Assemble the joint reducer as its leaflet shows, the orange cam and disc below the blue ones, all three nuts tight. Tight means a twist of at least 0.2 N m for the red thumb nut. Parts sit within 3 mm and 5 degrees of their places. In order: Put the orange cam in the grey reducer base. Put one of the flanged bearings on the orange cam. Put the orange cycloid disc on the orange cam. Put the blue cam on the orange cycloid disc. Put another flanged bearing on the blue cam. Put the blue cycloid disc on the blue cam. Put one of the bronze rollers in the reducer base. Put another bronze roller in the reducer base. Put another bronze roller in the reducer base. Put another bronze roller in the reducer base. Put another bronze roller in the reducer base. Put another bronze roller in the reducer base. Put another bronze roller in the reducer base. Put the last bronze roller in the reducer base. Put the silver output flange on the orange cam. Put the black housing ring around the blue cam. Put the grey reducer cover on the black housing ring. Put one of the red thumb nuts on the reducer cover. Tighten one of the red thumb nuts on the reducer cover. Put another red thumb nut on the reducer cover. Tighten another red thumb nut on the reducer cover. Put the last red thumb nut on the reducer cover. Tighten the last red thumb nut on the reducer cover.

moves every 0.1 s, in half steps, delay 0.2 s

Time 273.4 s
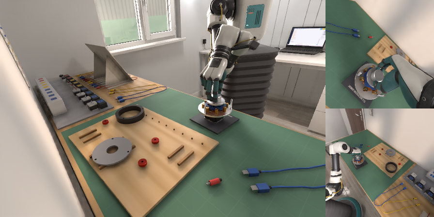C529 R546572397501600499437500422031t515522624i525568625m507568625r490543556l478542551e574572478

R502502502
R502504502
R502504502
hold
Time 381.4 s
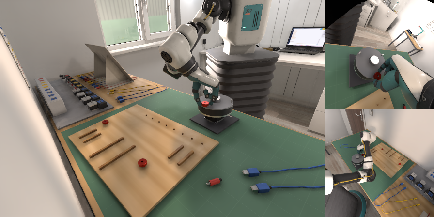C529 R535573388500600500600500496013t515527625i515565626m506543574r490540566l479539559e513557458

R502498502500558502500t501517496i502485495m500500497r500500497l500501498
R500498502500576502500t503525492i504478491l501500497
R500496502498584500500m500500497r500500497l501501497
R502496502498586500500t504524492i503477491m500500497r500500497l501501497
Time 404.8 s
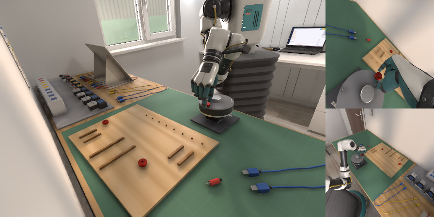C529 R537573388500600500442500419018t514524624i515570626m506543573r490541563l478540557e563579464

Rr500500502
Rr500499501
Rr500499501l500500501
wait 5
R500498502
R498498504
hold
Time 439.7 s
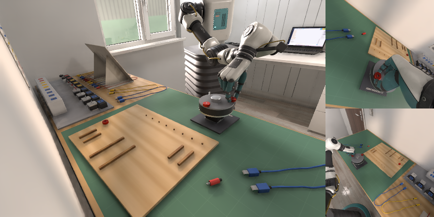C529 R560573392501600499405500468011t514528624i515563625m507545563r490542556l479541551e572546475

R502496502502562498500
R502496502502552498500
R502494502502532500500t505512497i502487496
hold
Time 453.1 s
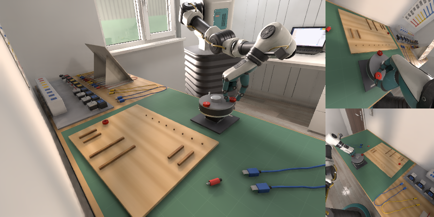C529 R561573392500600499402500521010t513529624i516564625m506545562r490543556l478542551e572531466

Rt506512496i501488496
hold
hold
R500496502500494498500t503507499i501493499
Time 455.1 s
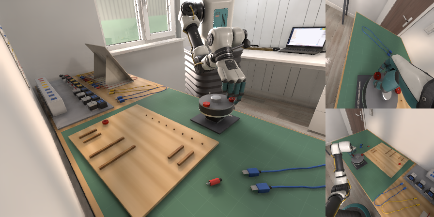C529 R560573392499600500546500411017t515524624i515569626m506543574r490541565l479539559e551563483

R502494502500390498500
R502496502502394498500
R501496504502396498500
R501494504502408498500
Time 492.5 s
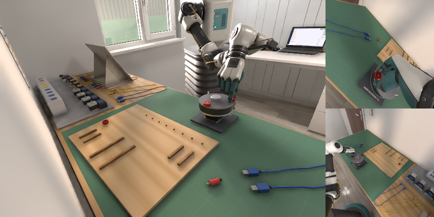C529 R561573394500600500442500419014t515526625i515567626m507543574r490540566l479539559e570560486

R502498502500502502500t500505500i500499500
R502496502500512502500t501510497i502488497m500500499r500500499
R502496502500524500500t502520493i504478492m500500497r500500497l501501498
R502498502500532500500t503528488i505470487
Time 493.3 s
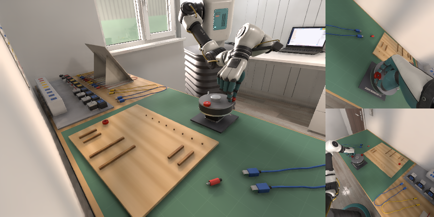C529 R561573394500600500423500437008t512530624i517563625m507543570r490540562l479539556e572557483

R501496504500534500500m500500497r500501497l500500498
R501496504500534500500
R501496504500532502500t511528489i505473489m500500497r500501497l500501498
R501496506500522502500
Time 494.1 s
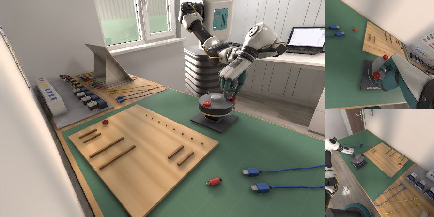C529 R560573395499600500406499465007t512531624i515562625m507544564r490541557l478541552e573551479

Rr499501499l500501499
hold
R502498500500500500500
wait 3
R505496497t509525491i504477491
R505496495498500498500t504512497i501489497
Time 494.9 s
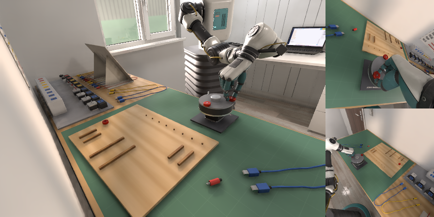C529 R560574395499600501406499466007t513531624i515562625m507545563r490543556l478542551e573551479

R506496493t500499500i500501500
R505496495t500497500i500502500
Rt501496500i500504500
Rt503494500i500505500m500500502r500498502l500499501
Rt504495500i500505500m500499507r500498506l501498505
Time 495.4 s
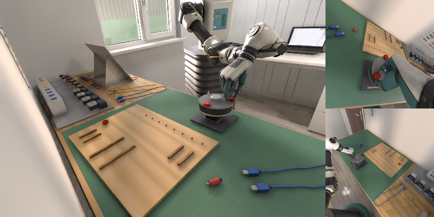C529 R561573394500600500406500466013t511527624i515566625m507545563r490543556l478542551e573550478

Rt503497500i500503500m499499509r500498505l501498504
Rt501500500i500501500m499499507r500502505l501498504
Rm499500505r500500505l501499504
Ri500499500m500500502
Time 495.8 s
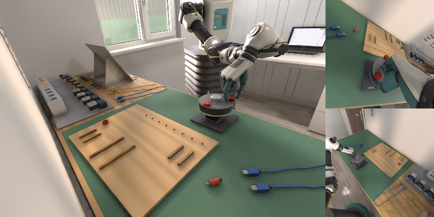C529 R561573394500600500406500466019t515523624i515571625m506543570r490540561l478540555e573551478

Rm500501502r500499503l500500503
hold
Rl500500501
Rm500500501
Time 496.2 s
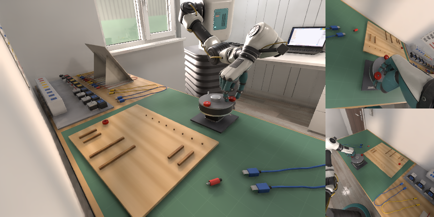C529 R561573394500600500406500466018t515524624i515570626m506543574r490540566l478539559e573551478

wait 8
Rt500504500i500495500
hold
Ri500494500
R502494502500502500500t500503501i500494500
R502494502500512500500t500503500i500499499
R504496503500522500500i501493498
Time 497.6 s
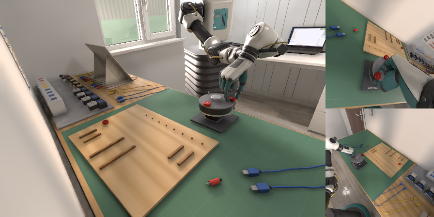C529 R561573394500600500406500466013t515527624i515566626m506543574r490540566l478539559e573550478

R504496503500528500500t501514496i502483495m500500497r500500498l501501498
R502496502500530500500t502523491i504474490r500500497
R502496502500530500500t503526490i505472488m500500497l501500497
R504496503500530500500t504527490i505471488m500500497r500500497l501500498
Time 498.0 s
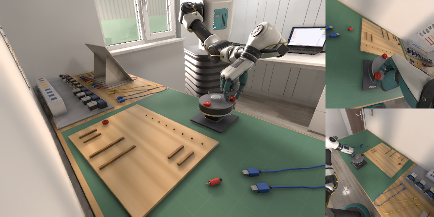C529 R561573394500600500402500481010t514529624i515564625m506544573r490541565l479539558e573546475

R504494503500530500500t505527490m500500497r500500497l500500498
R503494505500530500500m500500497l500500498
R502496502500530500500t508526490m500500497r500500497l500500498
R502496502500528500500
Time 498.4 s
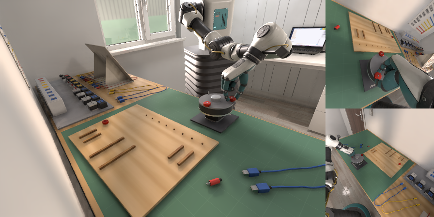C529 R561573394500600500400500505008t512530624i518563626m506544569r490540561l479540555e573540471

R504494503500518500500t510527490m500500497r500501497l500501498
hold
Rt512527490m500500497r500501498l500501498
hold
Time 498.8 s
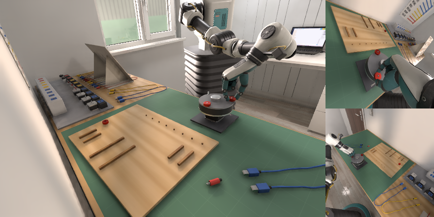C529 R561573394499600500402499518008t510530624i519562626m506544565r490541558l478540553e572535468

hold
R504496503498494500500t507514496i500485495
R504496503498486500500t499500500i500499500m500500501l500500501
R504496503500464500500t500498500i500502500
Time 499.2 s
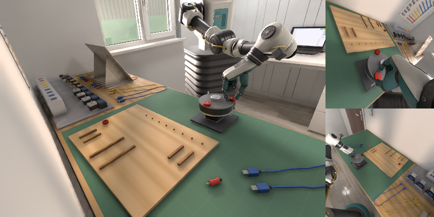C529 R561573394499600500401500515009t510530624i519563626m506544564r490541557l478541552e573536468

R504496503500444500500t500496500i500504500
R501496504500430500500t502494500i500505499m500500503r500500502l500500502
R501496504500424500500t503496500i498504499m500500506l501499504
R500498502500422500500t504498500i497503499m500500506r500499505l500500503
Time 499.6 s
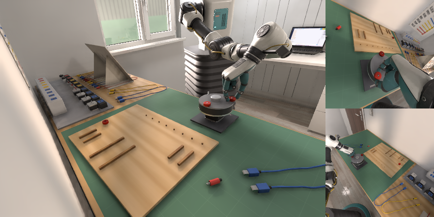C529 R561573394500600500403500475016t511525624i519568626m506544566r490541558l478541553e573546475

R502498502500422500500i497501500m500500506l500500503
R500498502500422500500i498499500m500500504l500500502
R502496502498428502500m500500503r500500502
R502496502498452502500t501500501r500500502l500500501
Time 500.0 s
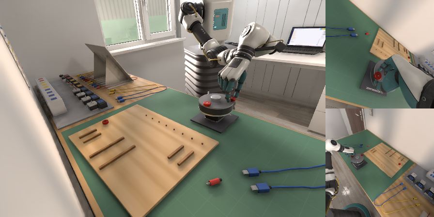C529 R561573394500600500426501433018t514524624i516570625m506543573r490540562l478540557e572557484

Rr500500502l500500501
Rr500500502
Rr500500502
Rl501500501
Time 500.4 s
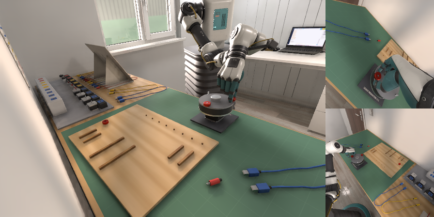C529 R561573394500600500442499419017t515524625i515569625m506543574r490540565l478540558e570560486

R500496502500500500500
Rl501499501
R502496502
hold
hold
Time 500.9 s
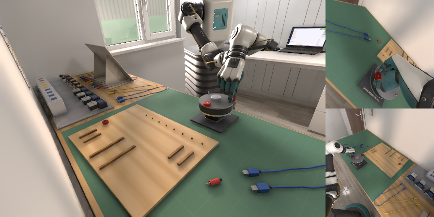C529 R561573394500600500442500419017t515524625i515569625m506543574r490540566l479539559e570560486

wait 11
Rt500506500i500496500
hold
Rt500506500i500496500
R501498504500502500500t500501500i500496500
R501498504500514500500t500506498i500495499
R502498502500526500500t501516495i502485496m500500498r500500498l500500498
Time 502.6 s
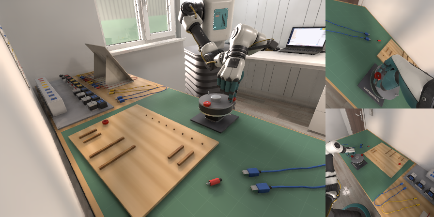C529 R561573394500600500442500419012t515528625i515566626m506543574r490540566l479539559e570560486

R502496502500532500500t502526490i504476490m500500497r500500497
R502496502500534500500t503528489i504474489m500500497l501500497
R502496502500534500500t504528489i504473489m500500497r500500497
R502494502500534500500i505474490m500500497r500500497l501501498
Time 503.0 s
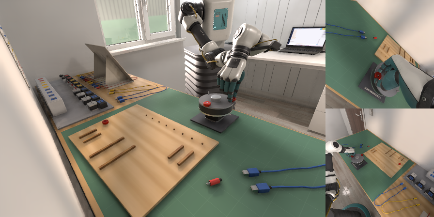C529 R561573394500600500428500431008t514531624i516564625m506544572r490540564l479539558e572557484

R499494504500534500500t507528489m500500497l500500498
R502494502500534500500m500500497r500500497l500500498
R502496502500534500500
R502496502500532500500t510528489m500500497r500501497l500501498
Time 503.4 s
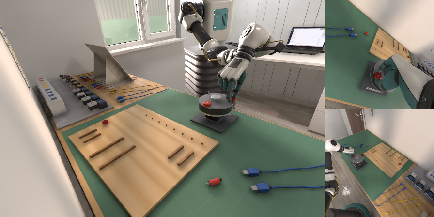C529 R561573394500600500414500450008t511531624i518564625m506544568r490540561l479540555e573554481

R499494504500520500500
Rt513528489m500500497l500501498
Rt514528489m500501498r499501498
hold
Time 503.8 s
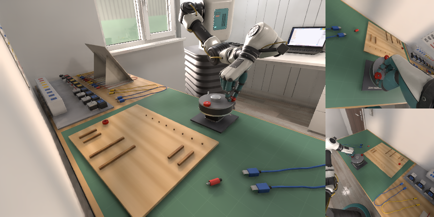C529 R561573394500600500406500466007t509531624i519563625m506544565r490541558l479541553e573551478

R501496504t515528489m500501499l500501499
hold
Rt516529488r500502499
R502496502502508500500
R502496502502520500500
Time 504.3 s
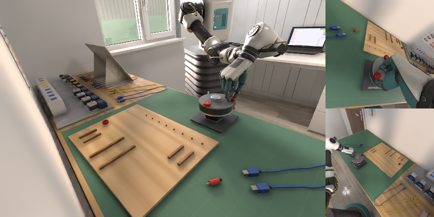C529 R561573394500600500406500466008t510531624i519563625m506545563r490542556l478542551e573551479

R502496502500528500500
R502496502500532500500t517529488i501475489
R502496502500528500500
hold
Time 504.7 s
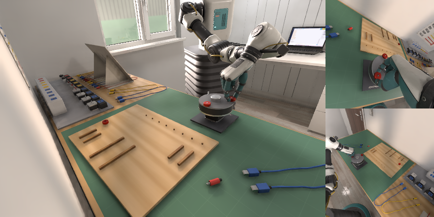C529 R561573394500600500402500481008t510531624i519563625m506545563r490543556l478542551e573547475

Rt518529487
hold
hold
Rt509515496i499486495
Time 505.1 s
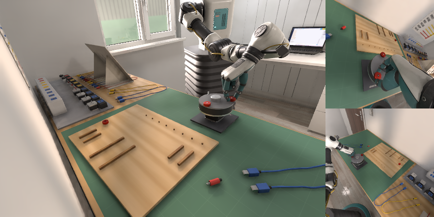C529 R561573394500600500401500487009t511531624i519563625m506545563r490543556l478542551e573545474

R502496502500500500500t499500500i500499500
Rt499498500i501502500
Rt500496500i501504500
Rt502493500i499506500m500499503r500499502l500499501
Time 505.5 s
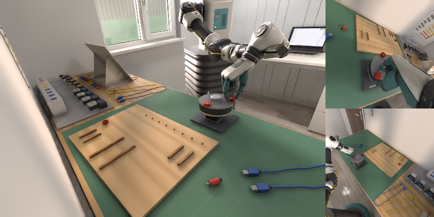C529 R561573394500600500401500486012t510528624i519565625m506545563r490543556l478542551e573545474

Rt504494500i497506500m500499507r500496503l501497503
Rt504497500i497502500m500498507r500499505l500499504
Rt503500500m500499507r500499504l500499503
Ri499499500m500500505r500501505l500501504
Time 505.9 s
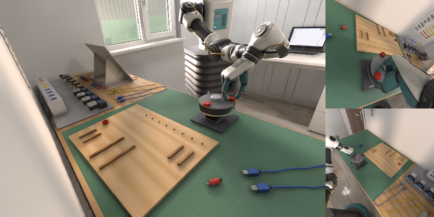C529 R561573394500600500401500487020t513522624i517571625m506543569r490540559l478540554e573545474

R500484502500498500500t501498500i499503500r500499505l501499504
R495464503500494500500l501499504
R476452505498490500500r500500502
R449454508500486500500m500500501r500500501
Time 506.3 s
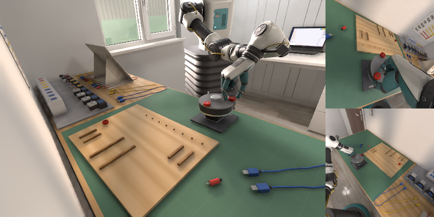C529 R561570394500600500401500485022t515522624i515572625m506543574r490540565l479539558e573545474

R423468508500482502500
R404484509500480500500
R394500510500478500500
R389506512500478500500
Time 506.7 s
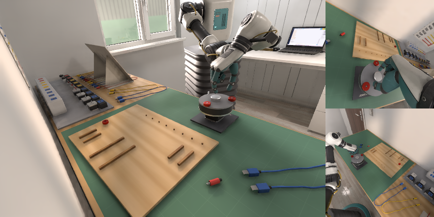C529 R546564395500600500404500473023t515521624i515573625m506543574r490540566l479539559e565550474

R391510512500478502500
R394510510500478502500
R396510511500480500500
R394510510500480500500
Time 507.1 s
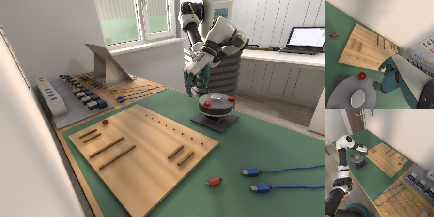C529 R520567397500600500410500456023t515521624i515573625m506543574r490540566l479539559e548558477

R393510512500480500500
R391512512498478502500
R393512512498478502500
R394512510500478500500
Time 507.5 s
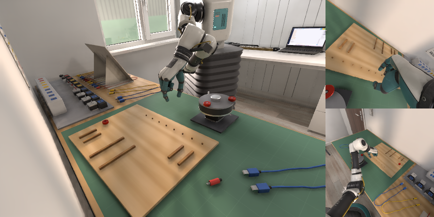C529 R501570399500600500416500445023t515521624i515573625m506543574r490540566l479539559e526561482

R394510510500480500500
R394512510500480500500
R391512512498478500500
R391510512498478500500
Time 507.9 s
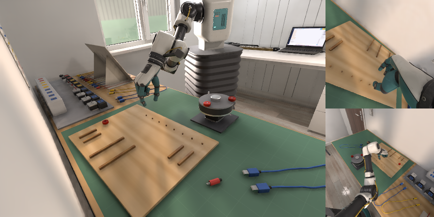C529 R475574400500600501427501431023t515521624i515573625m506543574r490540566l479539559e503558490

R393510512498480500500
R396510511498480500500
R402510510498480502500
R410508510500482502500
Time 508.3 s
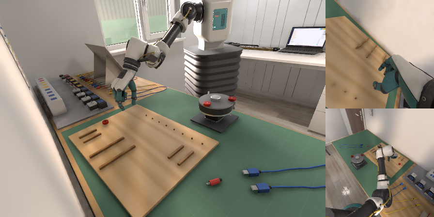C529 R456577402501600501437501422023t515521624i515573625m507543574r490540566l479539559e486549498

R421508508500484502500
R433506506498488500500
R447504507498490500500
R460502506500492502500
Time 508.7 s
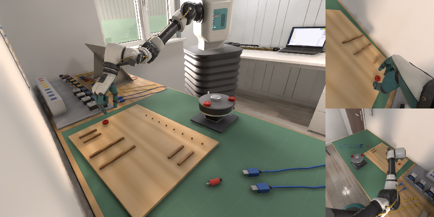C529 R437579403501600500447501415023t515521624i515573625m506543574r490540566l479539559e480543499

R474500505500494502500
hold
hold
hold
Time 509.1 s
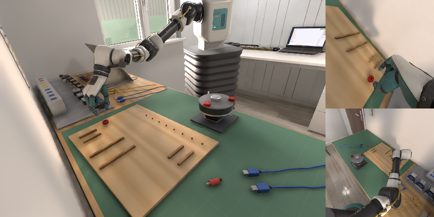C529 R432580403500600500450500413023t515521624i515573625m506543574r490540566l479539559e480540497

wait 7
R501494504
hold
hold
hold
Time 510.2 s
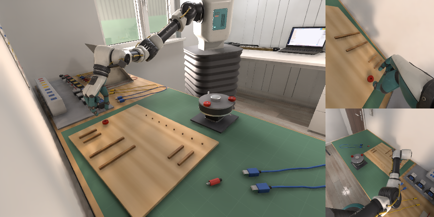C529 R432580403500600500450500413023t515521624i515573625m506543574r490540566l479539559e480540497

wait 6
R505516505
R505534505
R505542505
R503536505
R503532505
